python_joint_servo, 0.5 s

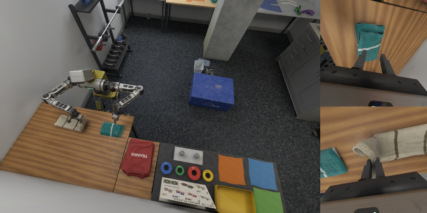R joints 98 23 -94 102 -89 88 -102, 428 -51 973, 10 -3 -99, 0 -100 3, 11. L joints 84 95 -77 129 -88 71 -62, 370 333 1000, 37 -19 -91, 91 -9 40, 40. Torso joints 401. Base. Camera 859 855 2361, -48 -6 -87, -17 98 2
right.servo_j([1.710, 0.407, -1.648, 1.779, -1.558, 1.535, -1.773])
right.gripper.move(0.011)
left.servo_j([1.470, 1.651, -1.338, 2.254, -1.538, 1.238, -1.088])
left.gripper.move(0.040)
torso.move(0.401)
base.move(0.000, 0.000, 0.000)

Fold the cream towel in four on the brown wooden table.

right.servo_j([1.725, 0.629, -1.590, 1.893, -1.515, 1.517, -1.858])
right.gripper.move(0.005)
